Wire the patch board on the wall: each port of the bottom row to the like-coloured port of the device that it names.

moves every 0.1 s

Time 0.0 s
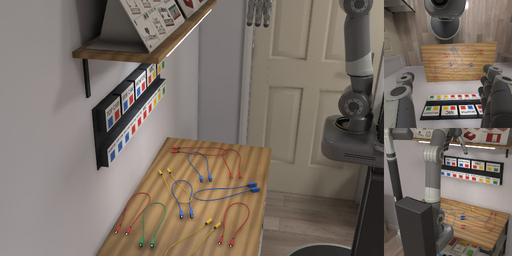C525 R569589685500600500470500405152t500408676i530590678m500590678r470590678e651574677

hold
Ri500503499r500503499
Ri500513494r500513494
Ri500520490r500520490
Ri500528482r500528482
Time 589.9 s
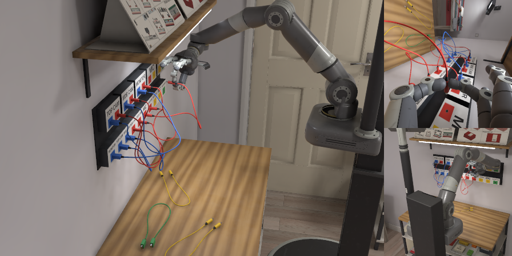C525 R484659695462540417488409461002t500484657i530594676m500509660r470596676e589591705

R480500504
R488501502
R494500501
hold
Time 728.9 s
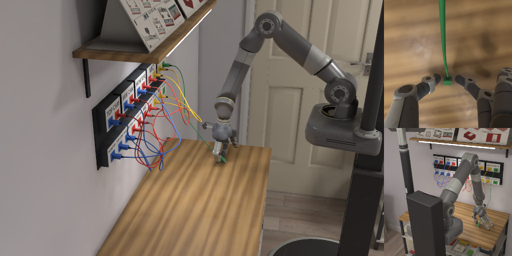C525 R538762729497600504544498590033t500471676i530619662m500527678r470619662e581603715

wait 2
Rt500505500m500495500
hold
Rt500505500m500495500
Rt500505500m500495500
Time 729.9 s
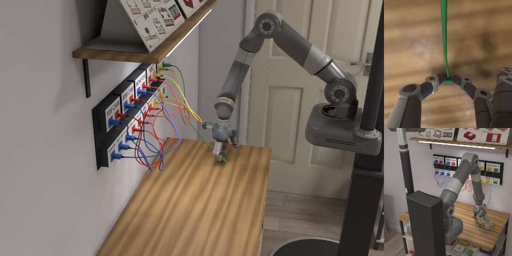C525 R538762729497600503544498590017t500479676i530619662m500519679r470619662e581603715

Rt500517492i500503498m500473487r500502498
Rt500528486i500499501m500458475r500499501
Rt500531483i500495504m500454471r500495504
Rt500530484i500492506r500494504
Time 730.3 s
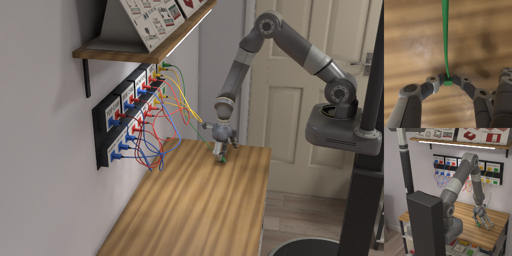C525 R538762729497600503544498590013t500481675i530619662m500517677r470617664e581603715

Ri500492506r500494505
Rt500529485i500494505r500494504
Ri500493504r500492505
Ri500496503
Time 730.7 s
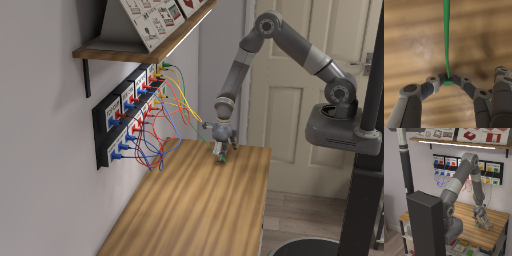C525 R538762729497600503544498590012t500482675i530611668m500518677r470610669e581603715

hold
R500499500r500496502
R500497500
R501494500r500496502
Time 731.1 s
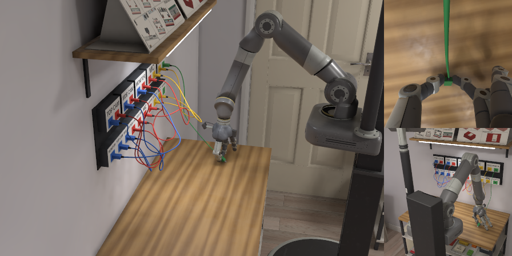C525 R538761729497600503544498590012t500482675i530607671m500518677r470602673e581603715

R501488500r500496502
R500480500
R500476500
R500476500r500497501
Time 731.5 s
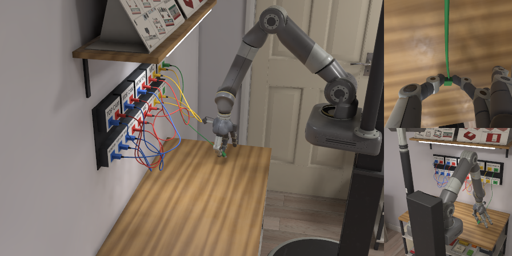C525 R538754729497600504544498590012t500482675i530607671m500518677r470599675e585597714

R500481500
R500489500
R500496500m500454471r500498501
hold
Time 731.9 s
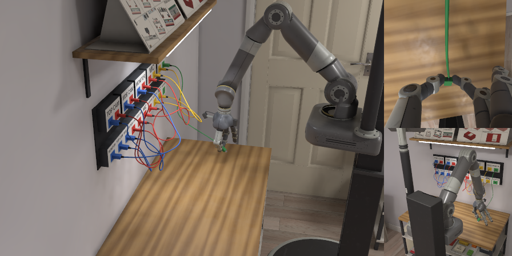C525 R538748729497600504544498590012t500482675i530607671m500518677r470596676e589594713

hold
R499499502500499502500
R499498503500498504500
R498496507500497509500
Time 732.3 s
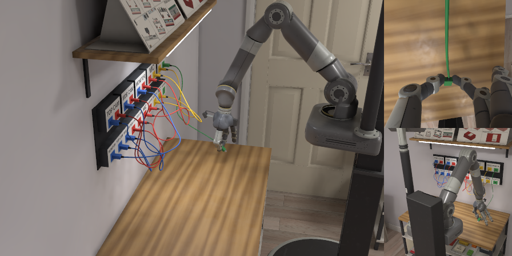C525 R538748729494600503543499590012t500482675i530607671m500518677r470595677e590593714

R496495511501495515500
R495494513502493518500
R494493514502492520500
R494493515502493521500
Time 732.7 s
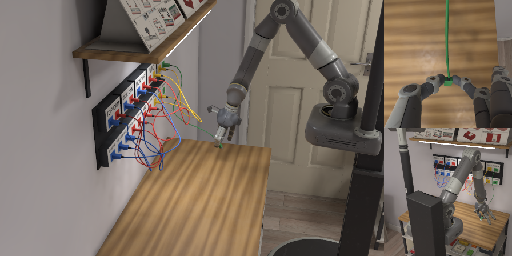C525 R535745734469595504533507594012t500482675i530607671m500518677r470595677e598590723

R494494516503493522500e519504533
R494494515504493522500
R494494514504493521500
R494494515504494521500
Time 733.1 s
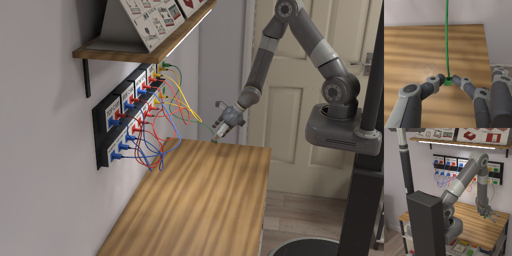C525 R532742741441580504520509598012t500482675i530607671m500518677r470595677e604593736

R494494515505494522500
R493495515505494522500
R492495514505495522500
R492494515505496522500
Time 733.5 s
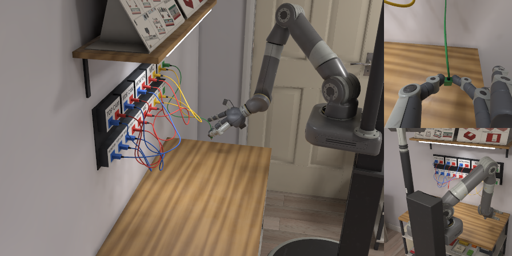C525 R528739748418558504509506599012t500482675i530607671m500518677r470595677e608603751

R492492515505496522500
R492489513504497522500e512537533
R490485513503498522500e512538529
R488482512502498523500
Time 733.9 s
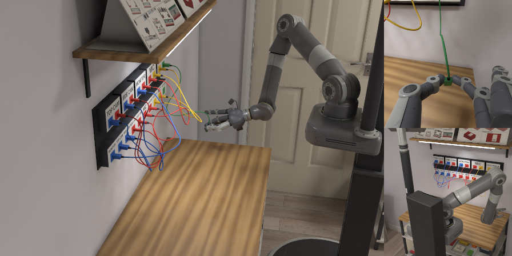C525 R524733754404529503503501600012t500482675i530607671m500518677r470595677e614618765

R487480511501498523500
R487479511500498522500
R487478510500498522500
R486477510499499523500
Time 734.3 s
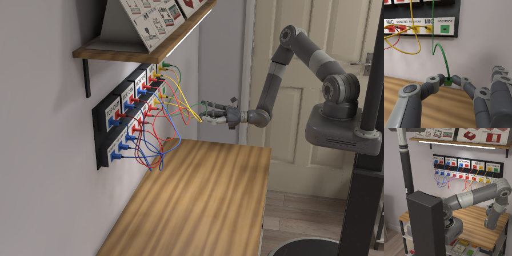C525 R518723758400496500500500600012t500482675i530607671m500518677r470595677e620634775

R486477511499499523500
R486478511500498522500e505540510
R486478510500498522500e500539506
R485478509499499521500
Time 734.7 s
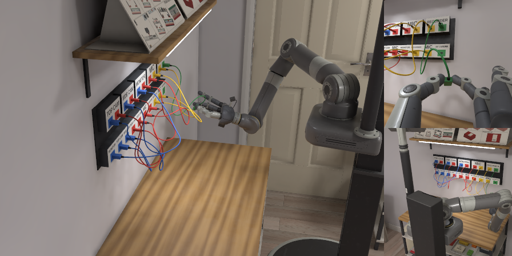C525 R512712763407464497497500600012t500482675i530607671m500518677r470595677e622651779

R485479507499500520500
R486480502500501518500
R487482497500503516500
R487483492500505513500
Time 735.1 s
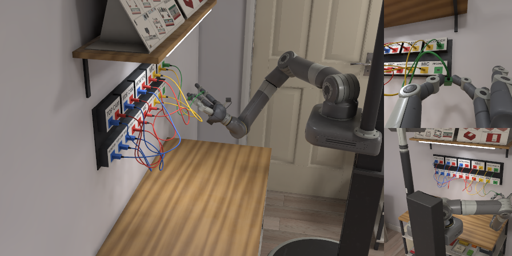C525 R506702764420440498498500600012t500482675i530607671m500518677r470595677e620666779

R487485488500506511500
R487486485500507509500
R487487484499507508500
R488487483499507508500
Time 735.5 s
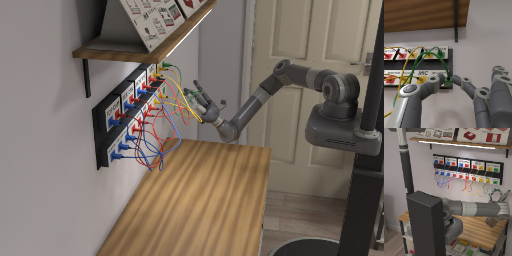C525 R500695758430429506508500600012t500482675i530607671m500518677r470595677e615675776

R488487483499508508500
R488487483499508507500
R489488485499507506500
R491490488500505506500
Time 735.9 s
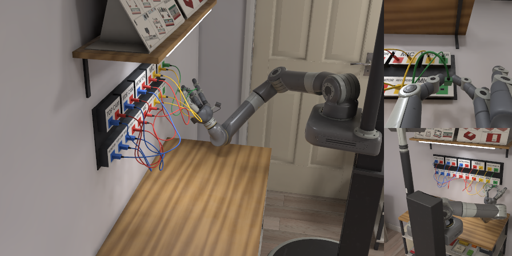C525 R495690752439422514520503598012t500482675i530607671m500518677r470595677e608682771

R493493491500504504500
R496496494499503502500
R498498497499501501500
hold
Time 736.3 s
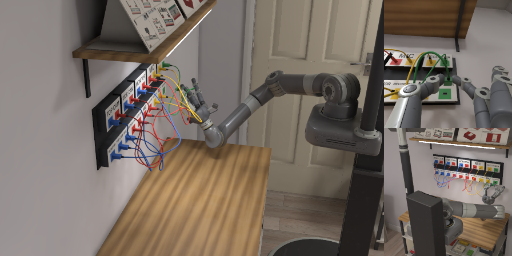C525 R493688749444419518524504597012t500482675i530607671m500518677r470595677e605685769

hold
hold
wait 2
R498501500
R495502500500500501500
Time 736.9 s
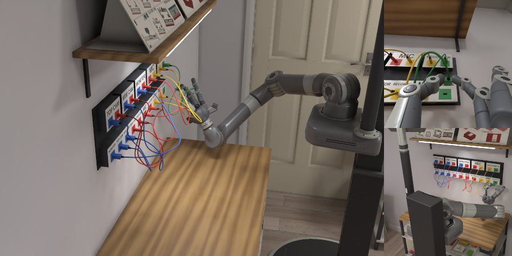C525 R493688749444419517524504597012t500482675i530607671m500518677r470595677e605685769

R490505501
R485507501500501501500e487507489
R483508501500501501500e483508486
R483508501499500501500
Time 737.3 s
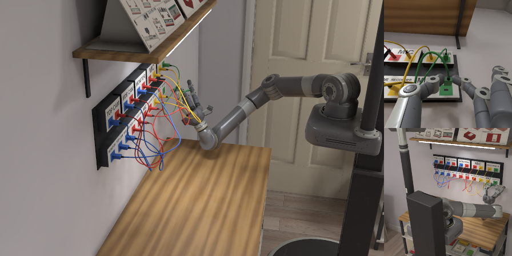C525 R487690749446418517524505597012t500482675i530607671m500518677r470595677e600689764

R485505502
R488502502
R491499502500500500500
R493498501
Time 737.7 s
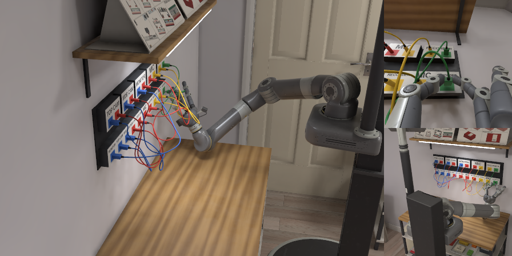C525 R481692750446418518524505597012t500482675i530607671m500518677r470595677e596691760

R496498501
R498499501
hold
hold
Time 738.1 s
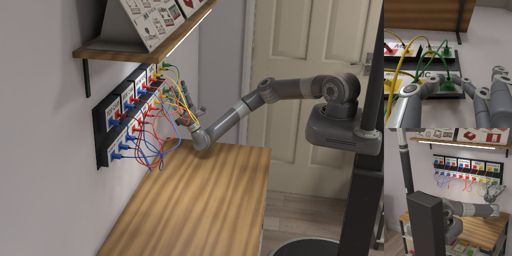C525 R480691751446418518524505597012t500482675i530607671m500518677r470595677e595691760

R499500500
R498499500
hold
R498500501
hold
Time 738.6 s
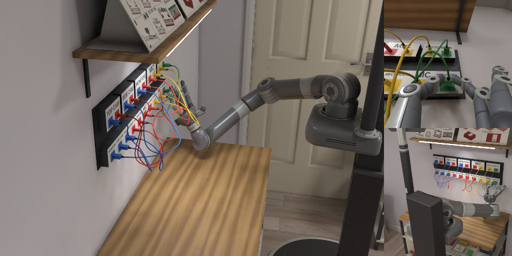C525 R480691751446418518524505597012t500482675i530607671m500518677r470595677e595691760

hold
R497500501
R496500501
R494500501
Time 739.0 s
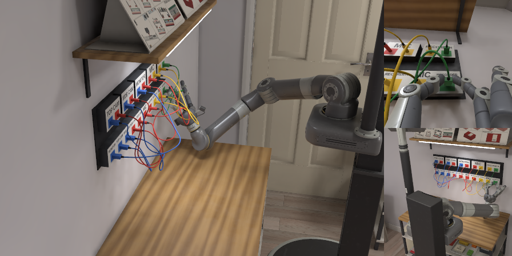C525 R480691751446418518524505597012t500482675i530607671m500518677r470595677e594691759

R493501501
R492501502
R492501502
hold
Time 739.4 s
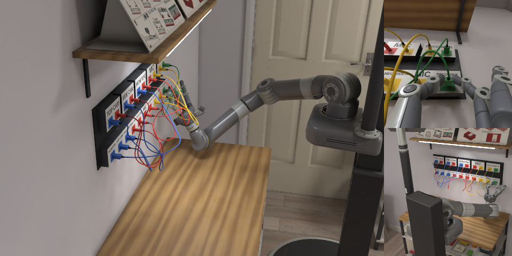C525 R479691751447417517524505597012t500482674i530607671m500518677r470595677e594691758

hold
R493501502
R492501502
hold
R491501503
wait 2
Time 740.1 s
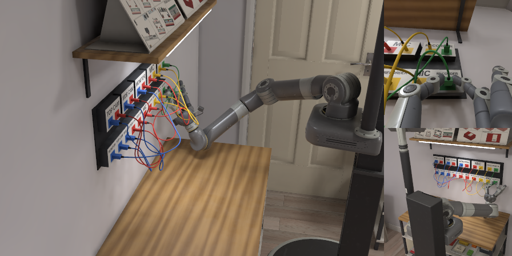C525 R478691751447417517524505597012t500482674i530607671m500518677r470595677e593691758

hold
hold
R494500502
R493500502
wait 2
R498500501
R502500500
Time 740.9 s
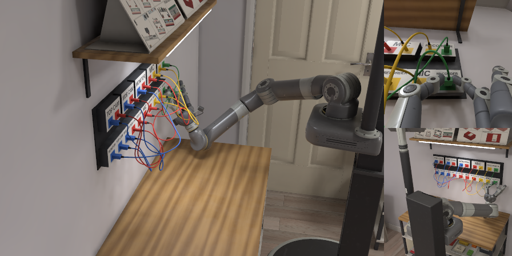C525 R478691751446417518524505597012t500482674i530607671m500518677r470595677e593691758

R502499500
hold
hold
Rt500526487i500502498m500458476r500503498
Rt500513495i500506496m500476489r500514492
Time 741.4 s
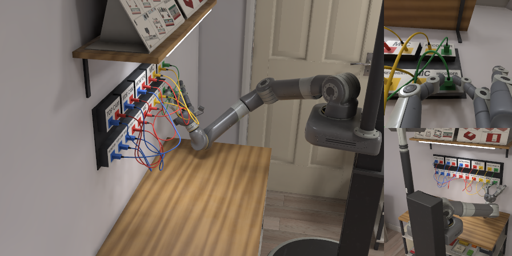C525 R478691751446418518524505597012t500482674i530607671m500518677r470595676e594691759

Rt500496500i500513490m500499498r500517491
Rt500491501i500514489m500508500r500522486
R501499499t500490501i500510492m500509500r500518487
Rt500491501i500507495m500509501r500513489
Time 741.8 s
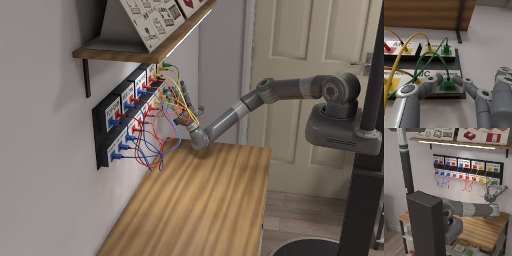C525 R478691751446418518524505597024t500475675i530615665m500523677r470617663e594691759

Rt500496501i500505496m500503501
Rt500499500i500505496r500504497
Rt500501500i500506495
Rm500499500
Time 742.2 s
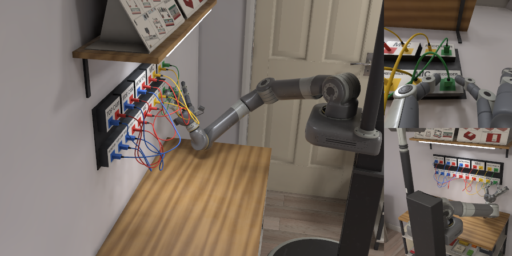C525 R478691751446418518524505597032t500471676i530621661m500527678r470625656e594691759

hold
hold
R500501500
R500502500500500499500
R501504500499500497500
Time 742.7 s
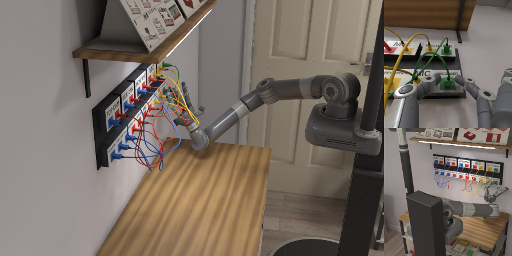C525 R478691751446418518524505597031t500472676i530624658m500526678r470625657e594691759

R503507500498500495500
R504511500498500494500
R504513501498500492500
R505514503498499491500
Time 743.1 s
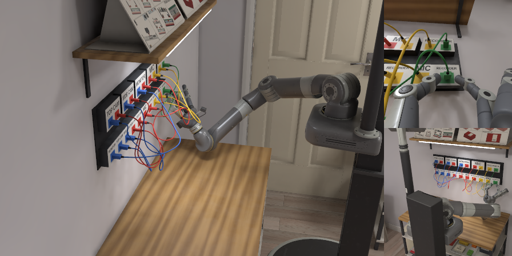C525 R479696751438424520524506597031t500472676i530624658m500526678r470625657e597689762

R507514509498499491500
R508514515498500491500
R509514519498500491500
R510513521498499491500
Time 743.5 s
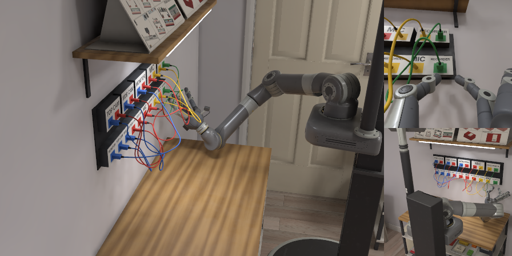C525 R483702757428434522524506597031t500472676i530624658m500526678r470625657e603684768

R510513523498499491500
R511512522498499490500e513480512
R513512521498500489500e514477512
R517510521497500489500e518475513
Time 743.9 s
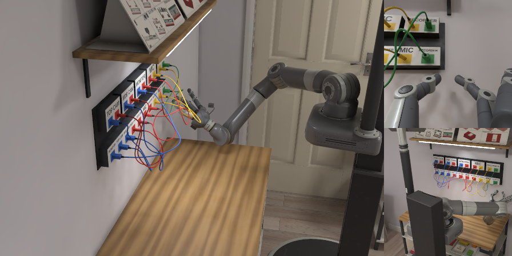C525 R487708765420444523524506597031t500472676i530624658m500526678r470625657e609675773

R523508520497499488500e522470514
R528506519497499487500
R532504518497499486500
R534503516496499485500
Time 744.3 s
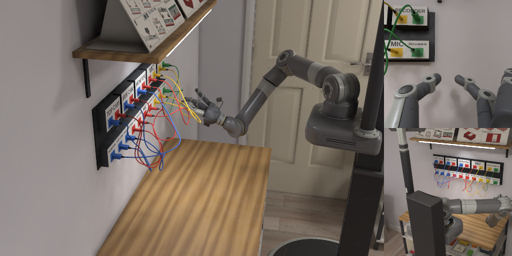C525 R499712775410464524524506597031t500472676i530624658m500526678r470625657e620660779

R535502513496499484500e523448503
R536502509496499483500e520442497
R537501504496499481500
R539499499495499479500e523435486
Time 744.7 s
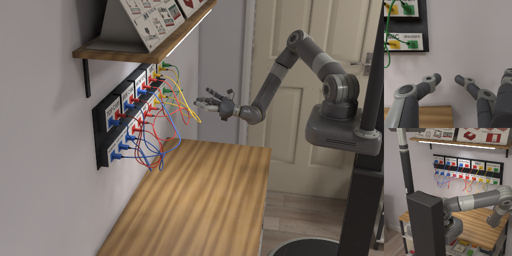C525 R515714779404491525524506597031t500472676i530624658m500526678r470625657e630636778

R540498494495499478500e529436482
R540497491495498477500e533438477
R539498490494498477500e533441472
R538498489494498477500e525443465
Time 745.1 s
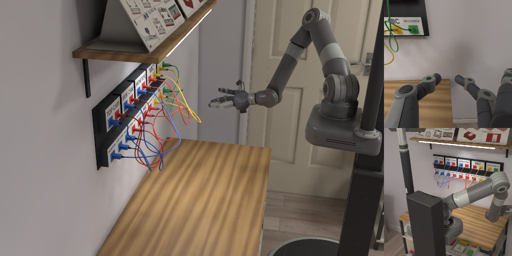C525 R531714776405521523525506597031t500472676i530624658m500526678r470625657e644609769

R535498490495498478500
R530498492496498481500
R523499494496498485500
R515499496497499489500
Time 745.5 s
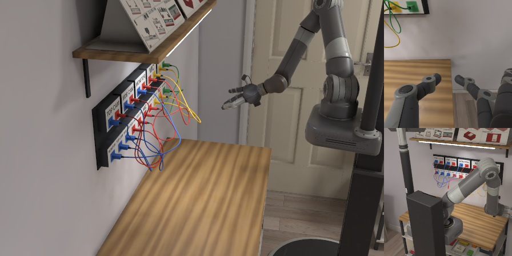C525 R548714772416552518524506597031t500472676i530624658m500526678r470625657e649590753

R507499498499499494500
hold
R500500500
hold
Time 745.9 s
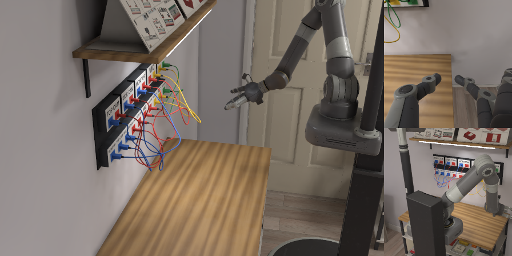C525 R550714772419556517524505597031t500472676i530624658m500526678r470625657e649587750

hold
hold
hold
hold
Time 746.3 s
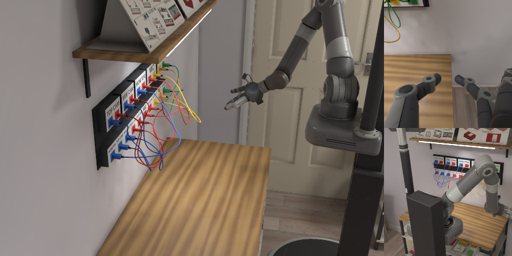C525 R550714771419556517524505597031t500472676i530624658m500526678r470625657e649587750

hold
hold
hold
hold
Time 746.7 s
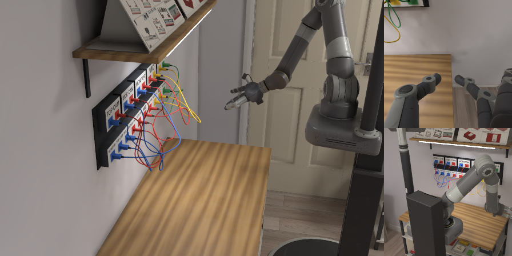C525 R550714771419556517524505597031t500472676i530624658m500526678r470625657e649587750

done
